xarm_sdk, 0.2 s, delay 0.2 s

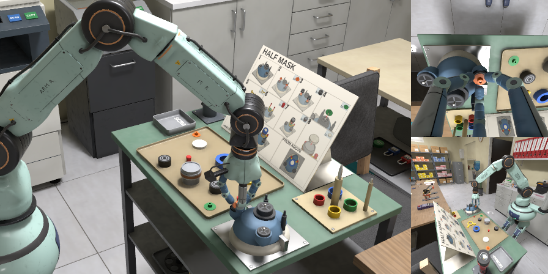R 443 -257 91, 2 7 -100, 49 87 7, 23, tips 0 -20 146, 17 10 147, -17 10 147. Base. Camera -190 -1086 896, 46 72 -52, 85 -52 3
arm.set_servo_cartesian([443.2, -257.3, 90.8, 175.9, -0.7, 150.6])
arm.set_gripper_position(137)
arm.move_thumb(0.0, -19.7, 146.4)
arm.move_index(16.5, 9.7, 146.9)
arm.move_middle(-17.0, 9.8, 146.8)
base.move(0.0, 0.0, 0.0)

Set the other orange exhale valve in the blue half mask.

arm.set_servo_cartesian([444.2, -255.0, 91.3, 175.9, -0.7, 150.6])
arm.set_gripper_position(142)
arm.move_thumb(0.0, -20.6, 146.9)
arm.move_index(16.6, 9.5, 146.8)
arm.move_middle(-17.0, 9.6, 146.6)
